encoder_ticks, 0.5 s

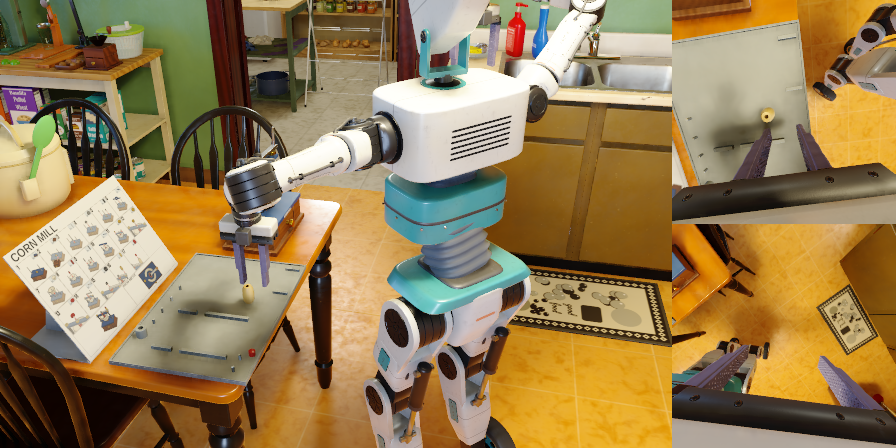R joints -9 128 33 100 -49 100 -152, 364 -355 1215, 0 0 -100, 0 -100 0, 128. L joints 75 115 -102 135 76 -67 -23, 202 446 860, 0 0 -100, -70 -71 0, 46. Torso joints 389. Base. Camera -1022 916 1732, 76 -43 -49, -51 -86 -3
1943,3503,2420,3183,1491,3189,319,128,2904,3357,882,3579,2912,1283,1786,46,389,0,0,2048

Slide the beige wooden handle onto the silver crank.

1939,3505,2420,3181,1491,3187,317,128,2897,3364,873,3574,2905,1295,1777,46,389,3,0,2048
